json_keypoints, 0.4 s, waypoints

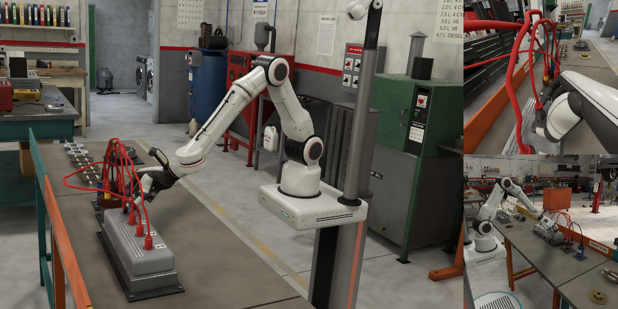R 737 -23 1010, 62 1 -79, 0 -100 -1, 5, tips 25 46 155, 26 82 156, 9 64 89, -14 61 79, -31 59 72. Base. Camera 1099 1468 1622, -43 -86 -26, -90 43 6
{"arm": {"points": [662.7, -23.9, 1104.4, 736.7, -9.9, 1010.1, 736.8, -35.2, 1009.9], "thumb": [25.4, 46.4, 154.5], "index": [25.6, 82.3, 156.4], "middle": [9.2, 63.9, 89.2], "ring": [-14.1, 61.3, 79.3], "little": [-31.0, 58.9, 72.1]}, "base": [0.0, 0.0, 0.000]}

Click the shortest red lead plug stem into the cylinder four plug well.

{"arm": {"points": [662.5, -24.1, 1093.5, 736.2, -12.9, 998.9, 736.3, -32.9, 998.8], "thumb": [27.4, 76.0, 138.5], "index": [31.6, 55.8, 139.4], "middle": [9.2, 63.7, 89.4], "ring": [-15.1, 61.3, 79.8], "little": [-30.5, 58.8, 72.2]}}
